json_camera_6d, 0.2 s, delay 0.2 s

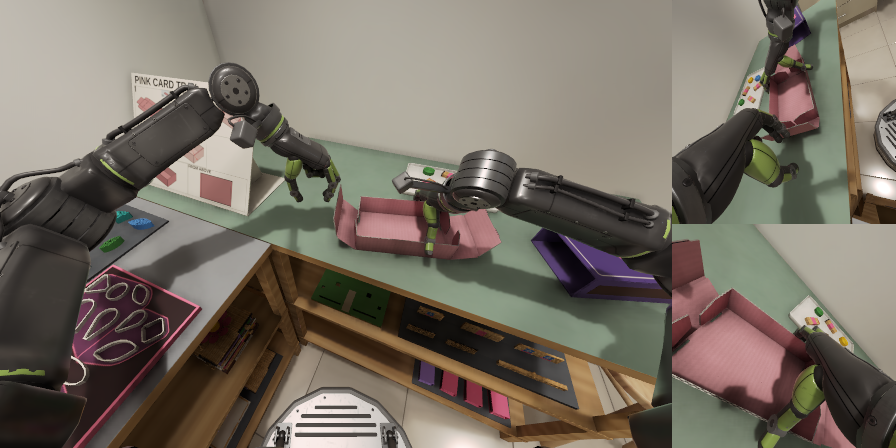R 197 7 520, -1 72 70, 13 -69 71, 96, tips 14 -36 107, 21 127 109, 4 129 109, -13 126 109, -29 119 91. L -50 -61 474, -1 72 70, -99 11 -13, 42, tips 15 -19 124, 23 -76 126, 6 -76 125, -10 -41 65, -21 -39 59. Base. Head 0 45. Camera 1206, 0 -71 -71
{"right": {"position": [0.197, 0.007, 0.520], "rotation": [-0.991, -0.102, 0.085, 0.132, -0.688, 0.714], "gripper": 0.096, "thumb": [0.014, -0.036, 0.107], "index": [0.021, 0.127, 0.109], "middle": [0.004, 0.129, 0.109], "ring": [-0.013, 0.126, 0.109], "little": [-0.029, 0.119, 0.091]}, "left": {"position": [-0.050, -0.061, 0.474], "rotation": [0.172, 0.690, -0.703, -0.985, 0.112, -0.130], "gripper": 0.042, "thumb": [0.015, -0.019, 0.124], "index": [0.023, -0.076, 0.126], "middle": [0.006, -0.076, 0.125], "ring": [-0.010, -0.041, 0.065], "little": [-0.021, -0.039, 0.059]}, "base": [0.000, 0.000, 0.000], "head": [0.000, 0.784]}

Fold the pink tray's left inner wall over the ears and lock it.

{"right": {"position": [0.198, 0.011, 0.525], "rotation": [-0.991, -0.100, 0.087, 0.132, -0.701, 0.700], "gripper": 0.096, "thumb": [0.015, -0.031, 0.110], "index": [0.021, 0.126, 0.109], "middle": [0.004, 0.129, 0.109], "ring": [-0.013, 0.126, 0.109], "little": [-0.029, 0.120, 0.089]}, "left": {"position": [-0.046, -0.038, 0.499], "rotation": [0.109, 0.695, -0.711, -0.994, 0.068, -0.086], "gripper": 0.040, "thumb": [0.015, -0.019, 0.125], "index": [0.023, -0.074, 0.126], "middle": [0.006, -0.075, 0.126], "ring": [-0.010, -0.040, 0.066], "little": [-0.021, -0.039, 0.060]}, "base": [0.000, 0.000, 0.000], "head": [0.000, 0.784]}
